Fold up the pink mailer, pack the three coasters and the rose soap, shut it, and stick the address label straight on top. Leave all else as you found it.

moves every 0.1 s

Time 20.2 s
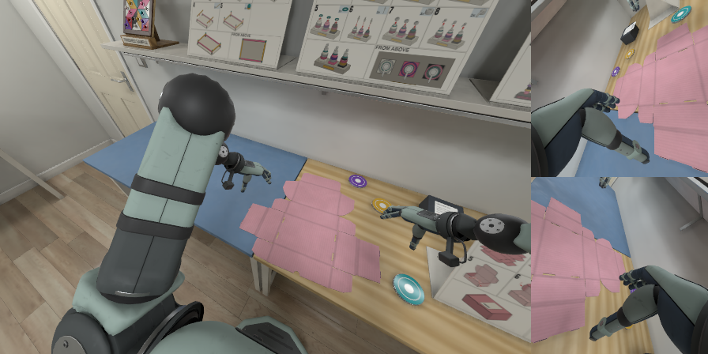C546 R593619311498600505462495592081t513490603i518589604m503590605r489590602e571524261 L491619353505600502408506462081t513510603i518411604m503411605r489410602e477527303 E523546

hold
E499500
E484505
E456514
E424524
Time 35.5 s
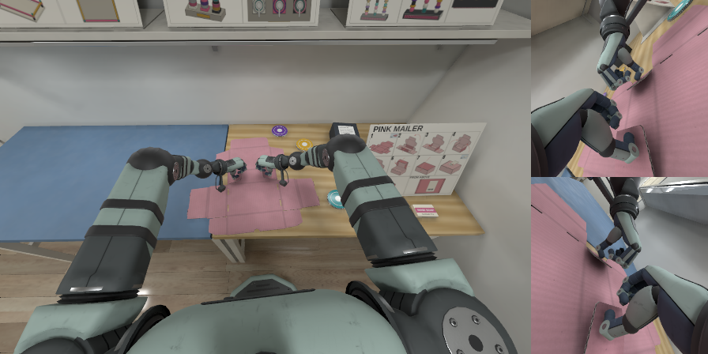C556 R492660368468594514414465538008t513511591i516526570m505537562r492534556e543573314 L475660367527594521425534443008t513489591i516474570m505463562r492466555e442572303 E494555

R506490497497492493500 L494490497496508506500
R507492498498492493500 L492492497496508506500
R509492499498491493500 L491492496497509506500
R510493498498491493500 L490493495497509506500
R511494497498491493500 L490493495496509507500
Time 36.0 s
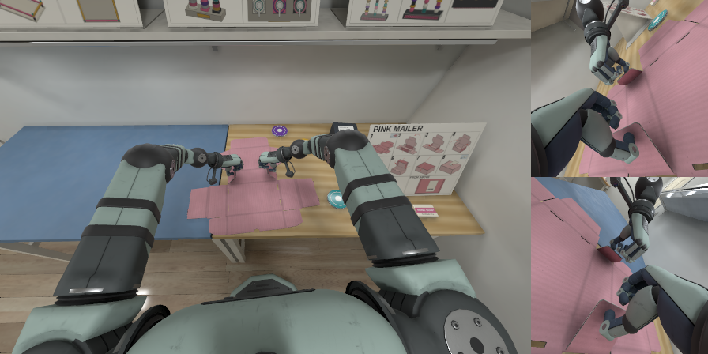C556 R497656368480598505405479524009t513510591i516526570m505537562r492534556e543570315 L471656365519598510413521455008t513489591i516474570m505463562r492466555e441570303 E494555

R516496497498489491500 L485496494495511509500
R522497497498487489500 L480497492496513510500
R526493495499489491500 L476493489497510508500
R530489490500493494500 L473489484498506505500
R533490477 L473490470499503503500
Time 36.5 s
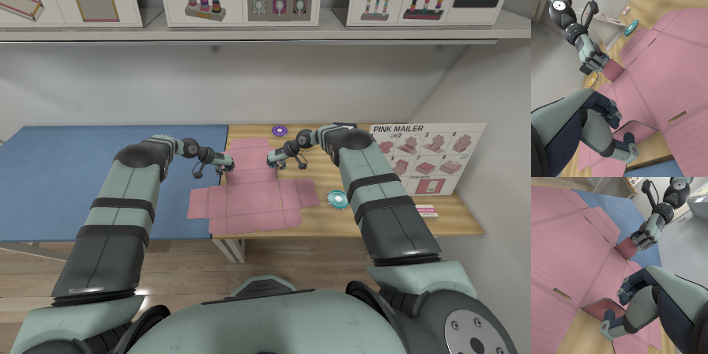C556 R509653366494600501400494506009t513510591i516526570m505537562r492534556e546568314 L459653360506600502405506470008t513489591i516474570m505463562r492466555e437569303 E494555

R535495465 L474495458
R533500458 L477499452
R530503457 L481504450e498482497
R524508455499500500500 L487509449
R518512453 L493512450
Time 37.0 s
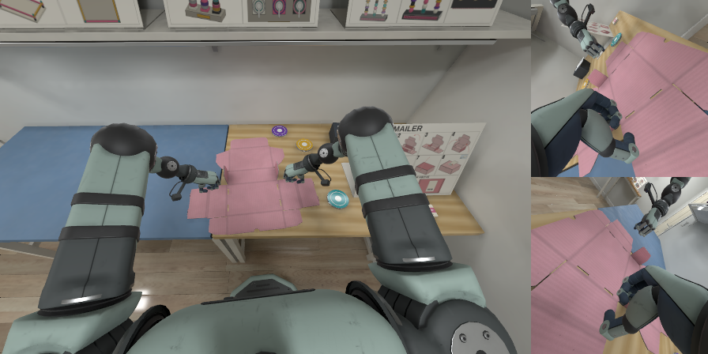C556 R524653349495600501400495506009t513510591i516526570m505537562r492534556e544555313 L449653340505600502405505471008t513489591i516474570m505463562r492466555e439556302 E494555

R512516451 L499515450e497497499
R509517451 L502517450e494499499
R507518453 L504518452499501499500e496507501
R505518459 L504518459
R503520473 L503520473500500500500
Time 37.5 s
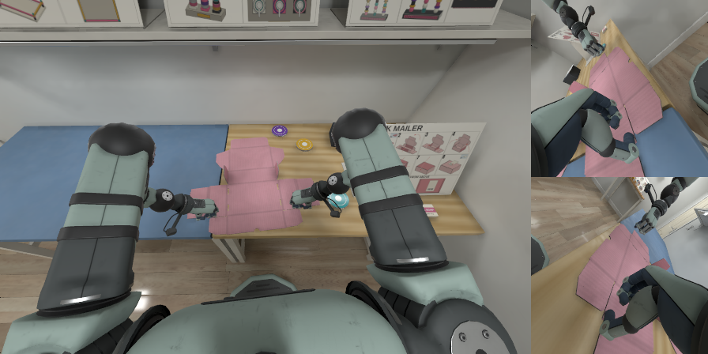C556 R530663322495600500400495506009t513510591i516526570m505537562r492534556e542557313 L449662313505600502404505471008t513489591i516474570m505463562r492466555e438557302 E494555

R501520488 L502519488
R500513497 L501513496
hold
hold
R500499498 L500499499
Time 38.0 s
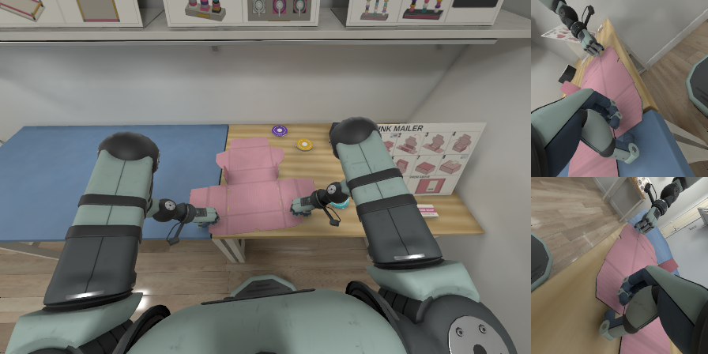C556 R530668319495600500400495506009t513510591i516526570m505537562r492534556e543562314 L449668310505600502404505471008t513489591i516474570m505463562r492466555e437562302 E494555

hold
hold
R500500500 L500500500
R500501501 L499501502
R501501501
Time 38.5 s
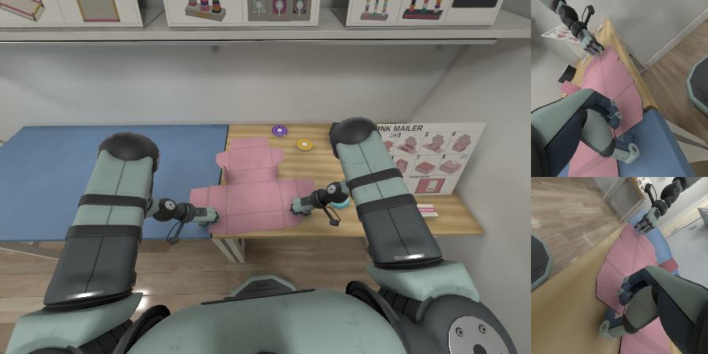C556 R530668320495600500400495506009t513510591i516526570m505537562r492534556e543562314 L449668311505600502404505471008t513489591i516474570m505463562r492466555e437562303 E494555

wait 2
R500499499
hold
R500500499 L501500499
R501501499 L501501499500501500500
R501502499500500501500 L501502499
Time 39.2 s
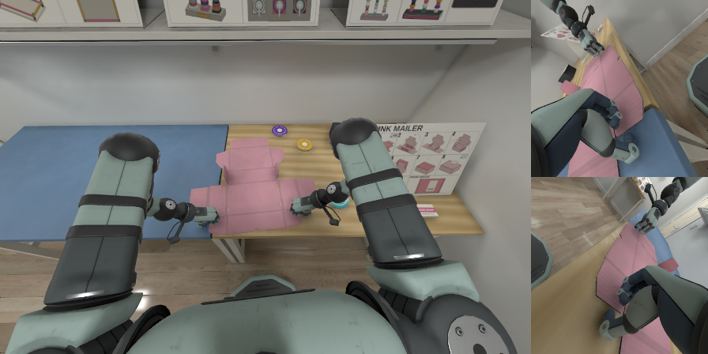C556 R530669320495600500400495506009t513510591i516526570m505537562r492534556e543563314 L449669311505600502404505471008t513489591i516474570m505463562r492466555e437562303 E494555

R501502500 L501502499
R500502499 L502502500
R499503499 L503502500
R496502499 L504502500
R494502499 L506502500
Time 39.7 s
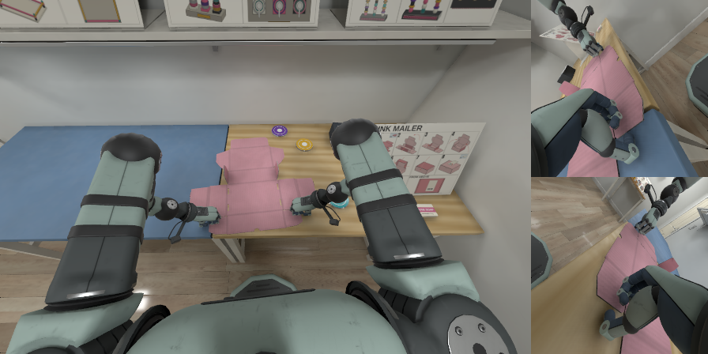C556 R530669321495600500400495506009t513510591i516526570m505537562r492534556e543563315 L450669312504600502404505472008t513490591i516474570m505463562r492466555e438563304 E494555

R492502499 L507501500
R492502498 L508501500
R493501498 L507501500500500499500
R493501498 L506501500
L506502500
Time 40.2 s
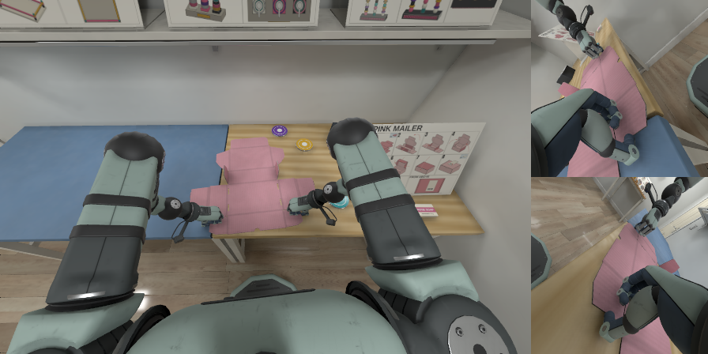C556 R528669320495600500400495506011t512508591i516526570m505537562r492534556e541562314 L452669312504600502404504472010t512491591i516474570m505463562r492466555e440562303 E494555

L505502500
hold
R496502498500500501500
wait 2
R496499499 L504499500
R496495499 L504496500
R496492499t501503499 L504493500
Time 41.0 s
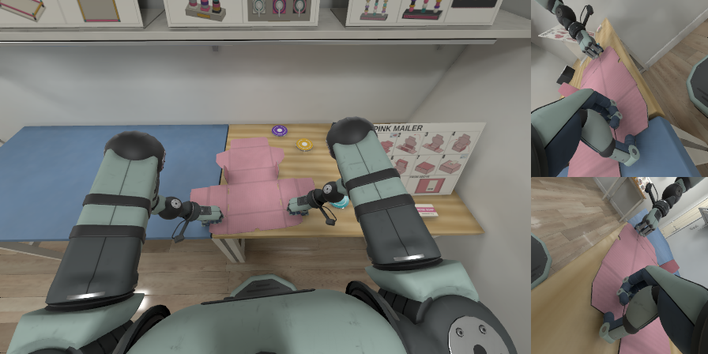C556 R527668320495600500400495506011t512507592i516526570m505537562r492534556e541561314 L453668312504600501404504472011t513492592i516474570m505463562r492466555e440561303 E494555

R496490499 L504491500
R496489498 L505489499
R495488497 L506488499
R493487498 L508486500
R491486498 L509485500
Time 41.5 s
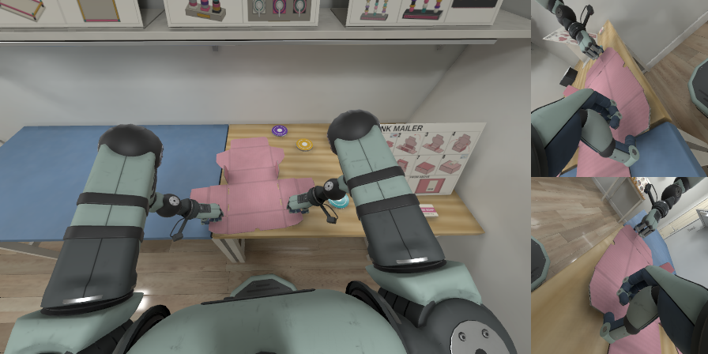C556 R526663320495600500400495506011t512507592i516526570m505537562r492534556e540557313 L454663312504600502404505472012t512493592i516474570m505463562r492466555e442557302 E494555

R489484498 L511484501
R487484497 L513484501
R485485497 L516485501
R483486497 L518486501
R481489497e495485494 L520489501
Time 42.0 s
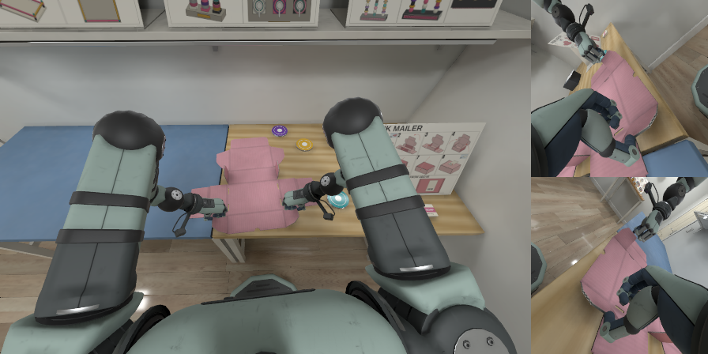C556 R521655320495600500400495506010t512509591i516526570m505537562r492534556e535549310 L459655313504600502404505472011t513492591i516474570m505463562r492466555e447549300 E494555

R480492497e497487495 L521492502e506489496
R479496497e498492496 L522497502e503492497
R479501497500501501500e499496498 L522502502e501497499
R479505498500504504500e505503502 L521506503501496496500e493504502
R481508500500509508500e509511507 L519510505502491492500e484511505
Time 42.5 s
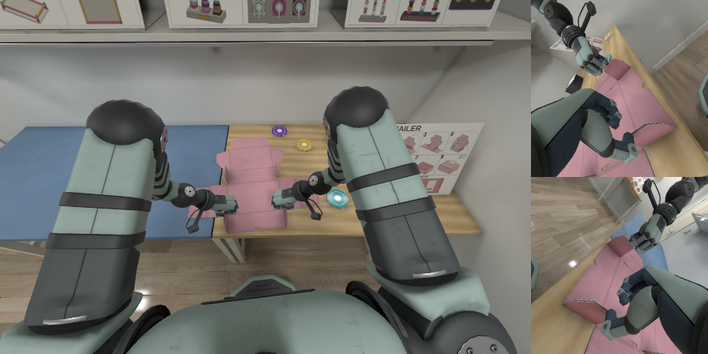C555 R510652319493600501401493508007t512512590i516526570m505537562r492534556e534544309 L470652315506600503405507470007t512488590i516474570m505463562r492466555e450544300 E494555

R483511501501512510500 L517513505503488490500
R483513502502513511500 L515515505504487489500
R484515502503513512500 L515515505505486488500
R484510500503514513500 L516510504506486489500
R488510497504514512500 L513510500507487490500
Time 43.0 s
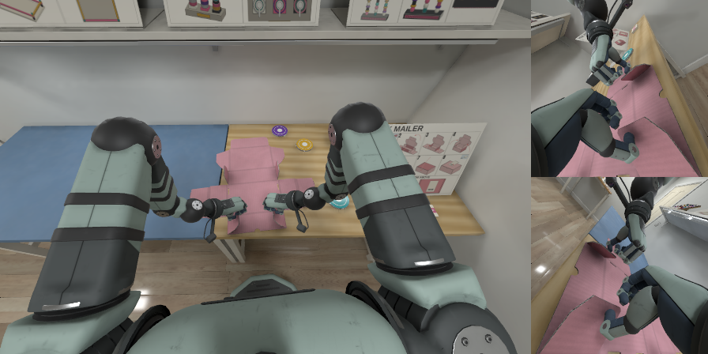C556 R502656319477597507407476527008t513511591i516526570m505537562r492534556e540554312 L478657316521597511415524452008t513489591i516474570m505463562r492466555e442554301 E494555

R491512497505513511500 L510512499507487490500
R493514499504511509500 L507514501506488492500
R494513501503509507500 L505513502505491494500
R497510501502506504500 L503510501504495496500
R499507499 L502506499
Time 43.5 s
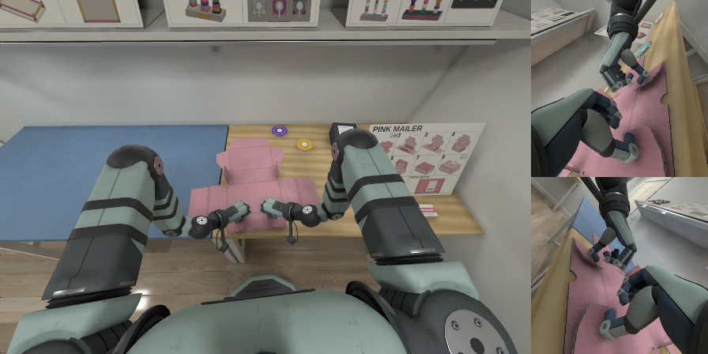C556 R497663320464591519420460543008t513511591i516526570m505537562r492534556e547570315 L482663318531592526431540440008t513490591i516474570m505463562r492466555e434571303 E494555

R499503498 L501503499
hold
R502495499499498499500 L499498499498502502500
R504489500498495497500 L497491498497505504500
R505487499498493495500 L496487498497507504500
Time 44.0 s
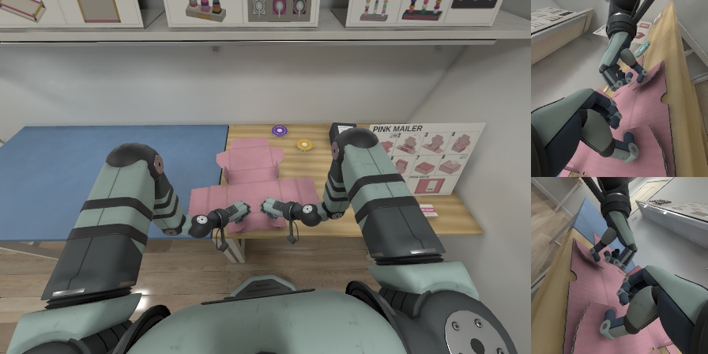C556 R498662320465592517418461542008t513511590i516526570m505537562r492534556e546568315 L482662318529593524428538441008t513489591i516474570m505463562r492466555e435567303 E494555

R505489498498492494500 L495488497496508505500
R506490498498492493500 L494490497496508506500
R506490498497492493500 L494490497496508506500
R507491498497492493500 L493491497496508506500
R509493499498492493500 L492493497496508506500
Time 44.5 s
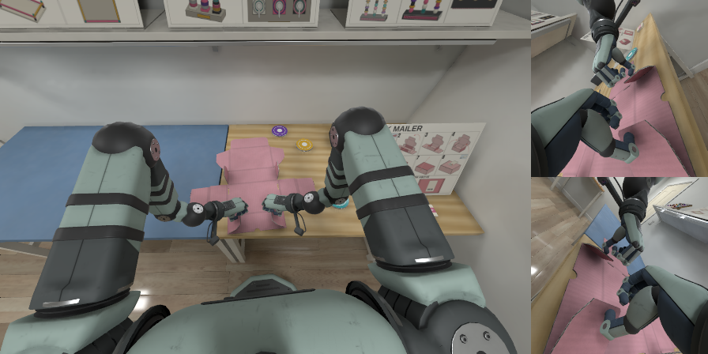C556 R501657319475596508408473530008t513511590i516526570m505537562r492534556e541555313 L479657316522596514417526450008t513489591i516474570m505463562r492466555e441555302 E494555

R510493499498491494500 L491494496497508506500
R511494499498491493500 L490494496497509506500
R514495498498489491500 L486495495496511508500
R519497498498487489500 L480496495495513510500
R522494499499489491500 L478493494496511509500
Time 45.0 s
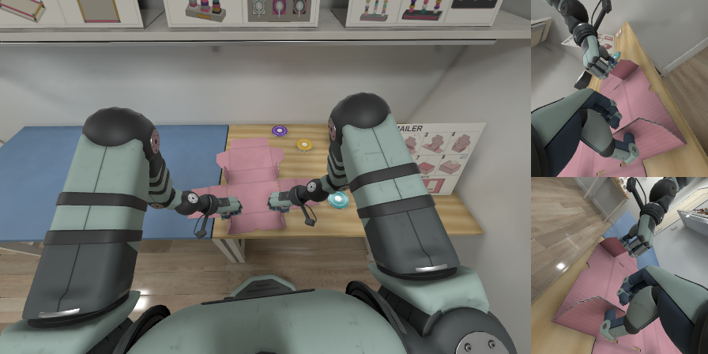C556 R507655318486599502402486515008t513511591i516526570m505537562r492534556e537547309 L473655314513599505408514463008t513489591i516474570m505463562r492466555e445547299 E494555

R523489500500492494500 L478489495498508506500
R516490500500496497500 L485490496499504503500
hold
hold
hold
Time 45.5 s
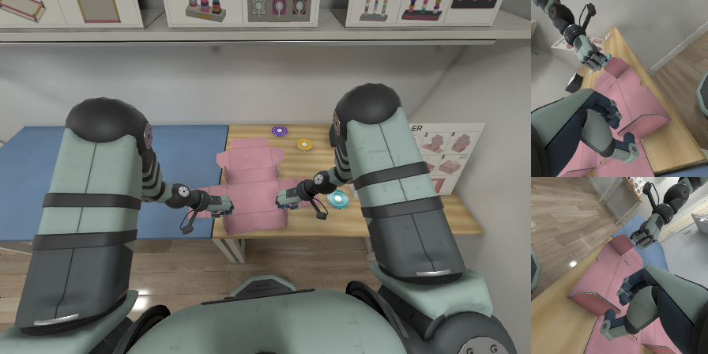C556 R515652319494600501400494506008t513511591i516526570m505537562r492534556e538543308 L465652313505600501404505472008t513489591i516474570m505463562r492466555e445543298 E494555

hold
R509496504500507501500t500503501i501504506 L491497503501493499500t500496501i501495507
R517493510500514502500t501511499i499526520 L481493507501486498500t502489500i500474521
R521491514500517502500t501507500i498532520 L476490508500483498500t501493500i499469520
R522491514499517502500t500500499i496531514e517496500 L476490508500482498500t500500499i497471513
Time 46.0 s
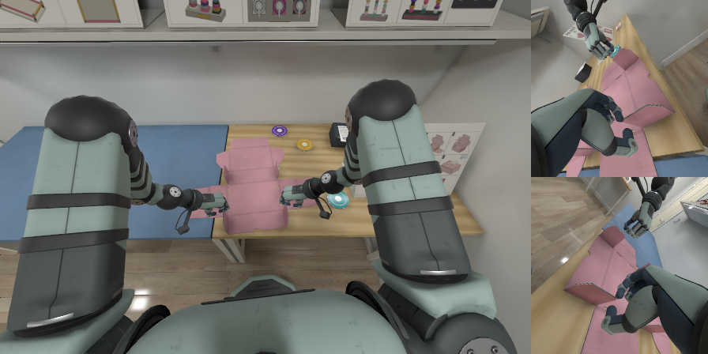C556 R520650323492600501403492521010t514518591i517545587m505537562r492534556e543541308 L459650316507600502410507457010t514482591i517455587m505463562r492466555e439541297 E494555

R522491514500518503500t499493500i496523504 L476491509501482498500t498507500i496477504
R521492513500518503500t499490502i497516503 L476492509501482497500t499510501i497483503
R521494513500518502500t499489506i498514506 L477494509500483498500t499511506i498486506e485498496
R521496513500518502500t500488510i500512510 L478496508500483498500t500512510i499487510e491499498
R520498512500518502500t500490509i500509509 L479498507501482499500t500510510i500493509e490501498
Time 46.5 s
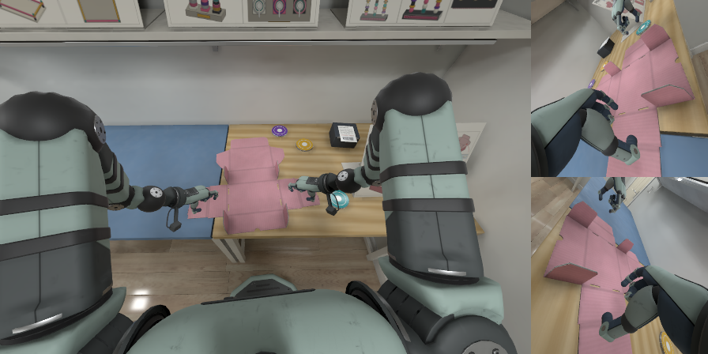C556 R530646330489599503413489549035t513507594i512573595m505537562r492534556e552539308 L448646320510599505426510433034t513493594i513428595m505463562r492466555e431539294 E494555

R519500511500518501500t500494506 L479500506501482499500i500495506e489501498
R518502510500517501500 L480502506500482499500i500498502
R518504509500517501500 L480505505500482499500
R518506509500518501500 L481506505500482499500
R517507509500518500500 L482507505500482500500
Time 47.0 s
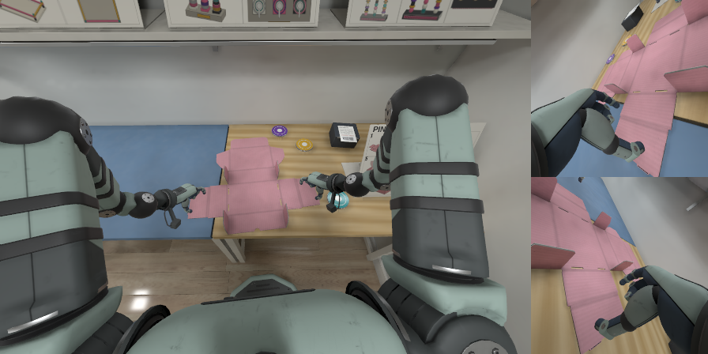C556 R541648336488599507436487576046t513500602i512580603m505537562r492534556e558540308 L436648325510599509455512412046t513501603i512420603m505463562r492466555e426540293 E494555

R516508508500518500500 L482507505501482500500
R516508508500518500500 L482508504501482500500
R516508508500518500500 L482509504500483500500
R517508509500518500500 L482508505500483500500
R517508509500517500500 L482508505500482500500
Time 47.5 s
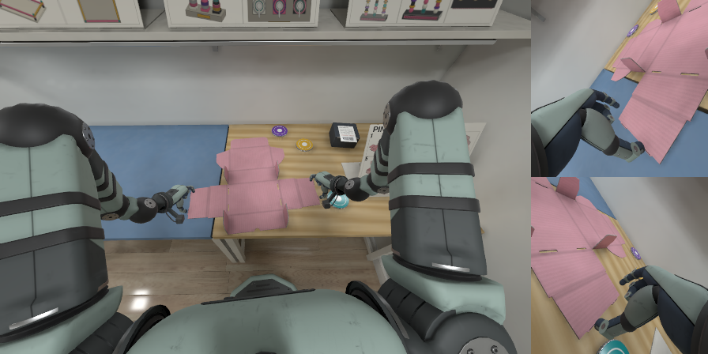C556 R550652342491599510464487593046t513499602i512580603m505537562r492534556e558543309 L426652328507599512485512402046t513501603i512420603m505463562r492466555e424543294 E494555

R516508508500517500500 L482508504500482500500
R516509507500518500500 L483509504500482500500
R516511507499518500500 L483510504499482500500
R513515507498517500500 L485514503498483500500
R511518505498516500500 L488518502498484500500
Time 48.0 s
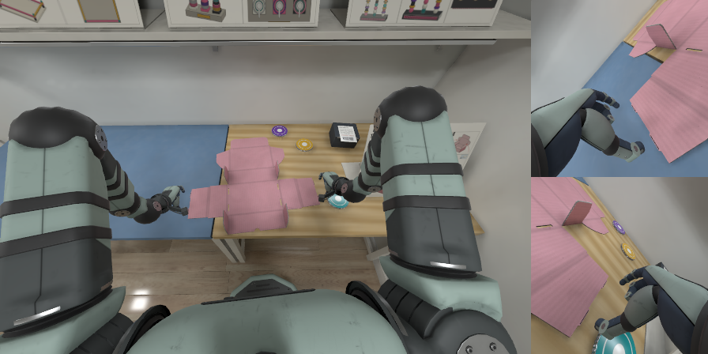C556 R558658346494599511495489599046t513499602i512580603m505537562r492534556e556546310 L417658330504599512517511402046t513501603i512420603m505463562r492466555e427546296 E494555

R507520502498513500500e490516506 L493520501498487500500
R503518501497509500500 L496518500497491500500
R501512499 L499511499498495500500
L500504499
hold
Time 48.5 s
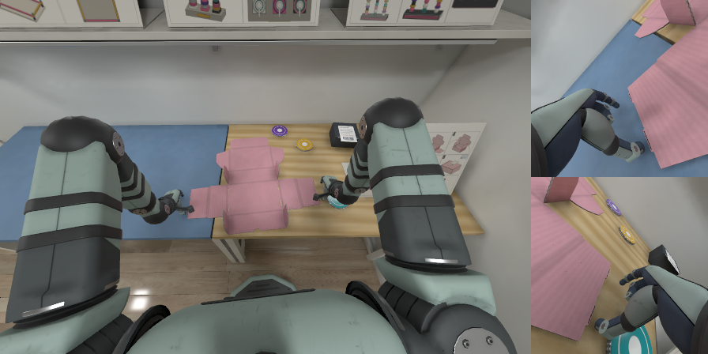C556 R560666347495600508508493599046t513499602i512580603m505537562r492534556e553551312 L415665331503600509531507405046t513501603i512420603m505463562r492466555e429551298 E494555

Lt498500500
Lt500500499
hold
R500500500 Lt501500500
R500500500 L500500499
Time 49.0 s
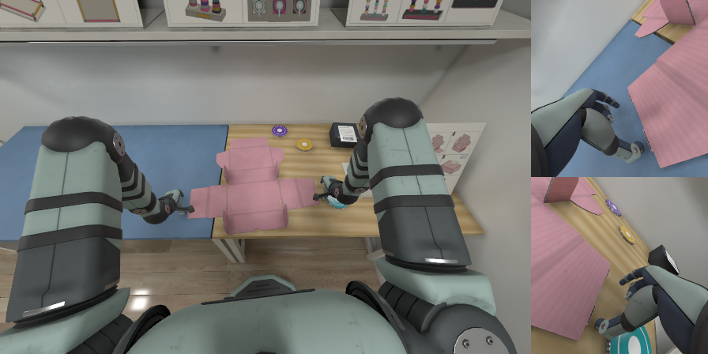C556 R560666347495600508508492599046t513499602i512580603m505537562r492534556e553551312 L415665331503600509531507405046t513501602i512420603m505463562r492466555e429551298 E494555

R500501500 L501500499
R500501500 L501501500t499500500
R499502499 L502501500
R497502499 L504501500
R495501499 L506501500500500500500
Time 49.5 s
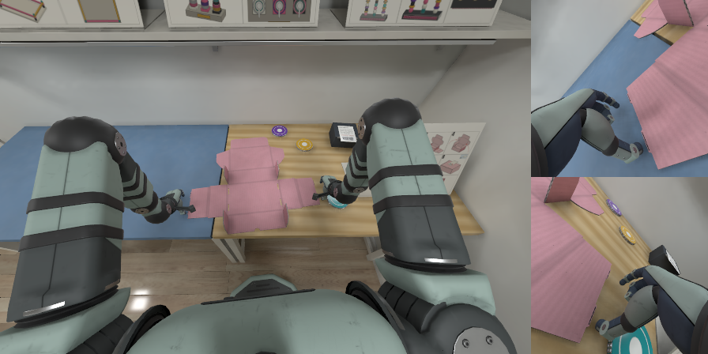C556 R559666348495600508508493599046t511499602i512580603m505537562r492534556e553551313 L416666331503600508531507405046t510500602i512420603m505463562r492466555e429551299 E494555

R493501498t501500500 L507501500
R492501498 L507500500t503501500
R493501498 L507500500
R495501498t504500500 L505500500
R496501498 L504501500t504501500
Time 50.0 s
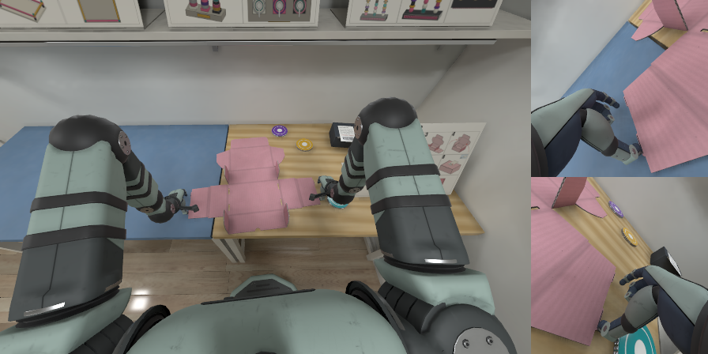C556 R557666347496600508508493599046t508500602i512580603m505537562r492534556e551551312 L419666331502600508530507405046t508501602i512420603m505463562r492466555e431550299 E494555

R496500499t506499500
Rt507499500 L503500499t507501500
Rt508499500 Lt508501500
R497500499500501501500t509499500 Lt509501500
Rt510500500 Lt510501500
Rt511500500
R497499499499500501500t512500500 L503499500499500499500
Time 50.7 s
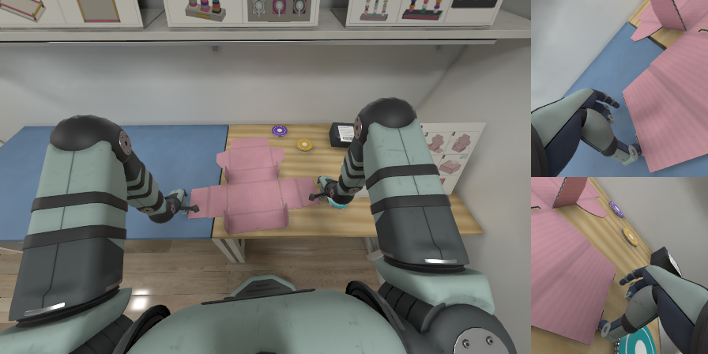C556 R556666347496600507507493599045t508500601i512580603m505537562r492534556e551551312 L419666331502600508530507405046t508500601i512420603m505463562r492466555e431551299 E494555

R496498499496500501500t512500500 L504498501496500498500t509500500
R495496501493499501500t511500500 L505496502493501497500
R494496501489499502500t511500500 L505496502489501495500
R494496501486498502500t511500500 L505496502487501495500t510500501
R494496501486498502500t511500500 L505495502487502495500
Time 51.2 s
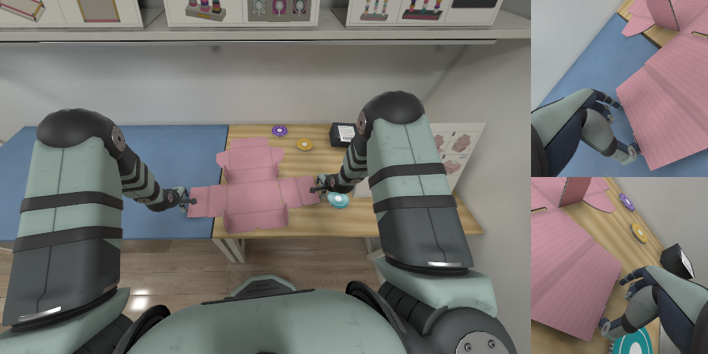C556 R556665347495599490504510599043t508502601i512580603m505537562r492534556e551547311 L420664332507599491526489404044t506498601i512420603m505463562r492466555e431547298 E494555

R493496501489497502500 L505496502490504496500t511500501
R493498500494494501500 L506497502494506497500
R493499499498493501500 L506499501498506498500
R494499499499494501500t510500500 L505499501500505499500
R497499499500494501500 L503500499500506499500t511501500
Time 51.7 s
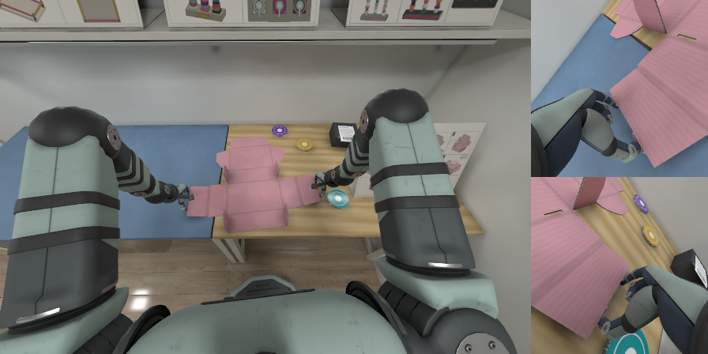C556 R555664348497598481493518598043t509503601i512580603m505537562r492534556e551546311 L420664332508598483516482403044t509498602i511420603m505463562r492466555e431546297 E494555

R501498498500492501500 L500499498500509499500
R502497498500490501500t508500501 L499497497500511499500i502500501
R502493498501490501500 L498493498501511500500t505501500
R501489498502490501500 L499489499502510500500
R501486498503490501500t499499501i502500501 L500486498503509500500t497502500i503501500
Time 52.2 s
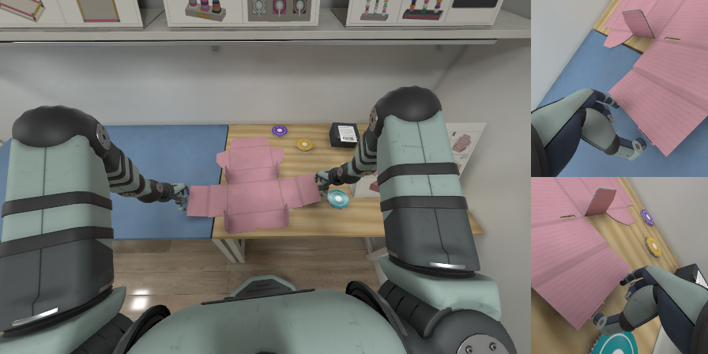C556 R556661347499598483476516596043t518503602i511580603m505537562r492534556e555545310 L419661332505598483499483401045t517499602i512420603m505463562r492466555e428545296 E494555

R499484498503490501500t496497501 L501484498503510500500t495502500
R497481499503490501500t495497500 L503481499503511499500
R494478498504489501500i502500500 L506478500504511499500
R490474498506488502500 L510474501506512499500
R485470497506487503500 L516470501507513499500
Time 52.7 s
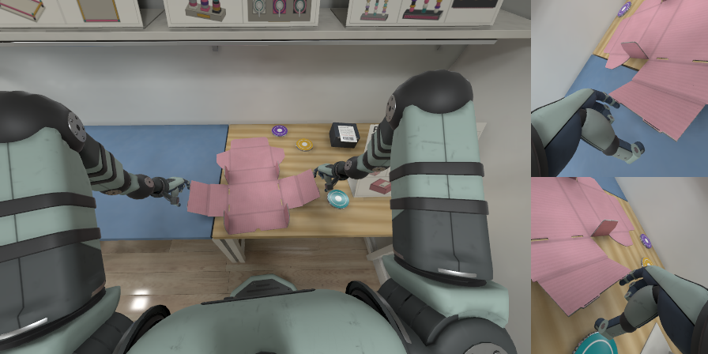C556 R554651347499599489460509591046t513499602i512579603m505537562r492534556e557538306 L421651332503599489482490402046t513501602i513421603m505463562r492466555e426537292 E494555

R478467497506486503500i502501500 L523466502507514498500
R471466497505485503500 L530465503506515498500
R464468497504485502500 L535468504504515498500i501499500
R465475497503485501500 L534476505502515499500
R471483498501485501500 L528484506501515500500
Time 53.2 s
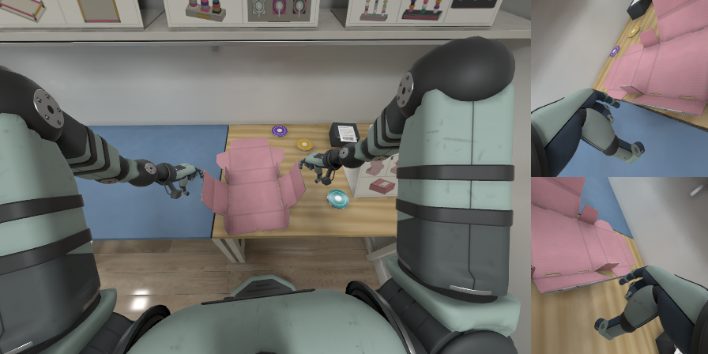C556 R537634347497600498436500576046t513499602i514580603m505537562r492534556e552527300 L438634335504600498455500411047t513501602i513421603m505463562r492466555e432527287 E494555

R482491500500488500500 L518491504501512500500
R493497500500494500500 L509496502500506500500i500499500
R498499499i500501499
hold
Ri499501499
